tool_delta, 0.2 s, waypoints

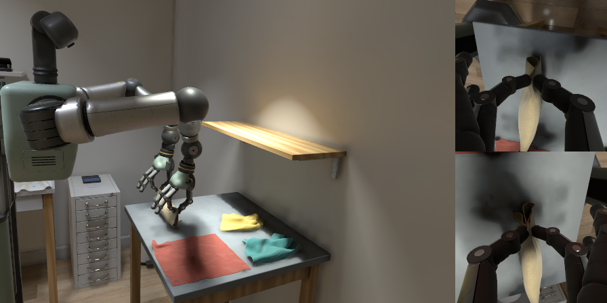R -157 485 1116, -19 98 -10, -85 -22 -47, 1, tips 0 -12 143, 23 78 145, 0 7 144, -23 78 145. L -264 482 1316, -18 98 -10, 85 21 48, 1, tips 0 11 143, 23 -78 145, 0 -7 143, -23 -78 145. Base. Camera 560, 2 22 98, 100 -7 0

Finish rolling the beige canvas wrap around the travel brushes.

R500499501500500500499t500521489i500500500m500469480r500500500 L500501501500500500499t500480490i500500500m500528483r500500500 B500500500
